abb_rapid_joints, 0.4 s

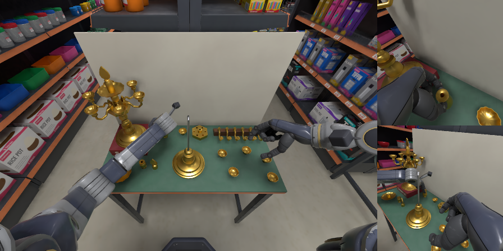R joints 93 66 -72 118 105 -69 4, 383 -214 290, -6 53 -85, 90 39 18, 32, tips 15 14 124, 15 79 125, 6 44 74, -10 40 66, -21 39 59. L joints 16 46 -60 70 0 -81 105, 642 130 75, 31 -21 -93, -55 -84 1, 7, tips 13 -30 123, 21 -60 124, 6 -44 66, -10 -40 59, -21 -40 53. Torso joints 591. Base. Head 0 47. Camera 114 -2 672, 68 0 -73, 0 -100 0
T_ROB_R: MoveAbsJ [92.6,65.9,-72.3,118.2,105.4,-68.9,3.9], vmax, fine, tool0;
T_ROB_R: g_MoveTo 32.1;
T_ROB_R: Set_thumb [14.8,14.4,124.3];
T_ROB_R: Set_index [14.6,79.3,124.9];
T_ROB_R: Set_middle [6.4,43.8,74.0];
T_ROB_R: Set_ring [-9.8,40.0,66.3];
T_ROB_R: Set_little [-21.1,39.0,59.3];
T_ROB_L: MoveAbsJ [15.6,46.5,-59.9,69.7,-0.2,-80.8,104.7], vmax, fine, tool0;
T_ROB_L: g_MoveTo 7.0;
T_ROB_L: Set_thumb [12.8,-29.8,123.0];
T_ROB_L: Set_index [20.9,-60.0,123.6];
T_ROB_L: Set_middle [6.4,-43.6,66.3];
T_ROB_L: Set_ring [-9.8,-40.1,58.8];
T_ROB_L: Set_little [-21.4,-40.2,53.3];
Set_torso [591.0];
Set_base [0.0,0.0,0.0];
Set_head [-0.1,46.9];

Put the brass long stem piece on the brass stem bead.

T_ROB_R: MoveAbsJ [92.8,65.7,-72.5,118.2,105.2,-68.9,3.6], vmax, fine, tool0;
T_ROB_R: g_MoveTo 32.2;
T_ROB_R: Set_thumb [14.7,14.6,124.3];
T_ROB_R: Set_index [14.6,79.5,124.9];
T_ROB_R: Set_middle [6.5,43.4,73.5];
T_ROB_R: Set_ring [-9.9,40.1,66.4];
T_ROB_R: Set_little [-20.8,38.9,59.3];
T_ROB_L: MoveAbsJ [25.9,48.3,-61.0,93.1,10.4,-88.1,85.5], vmax, fine, tool0;
T_ROB_L: g_MoveTo 0.0;
T_ROB_L: Set_thumb [21.0,-55.6,112.9];
T_ROB_L: Set_index [19.9,-37.2,113.6];
T_ROB_L: Set_middle [6.4,-44.6,62.8];
T_ROB_L: Set_ring [-9.8,-41.1,57.1];
T_ROB_L: Set_little [-21.4,-41.2,51.7];
Set_torso [592.4];
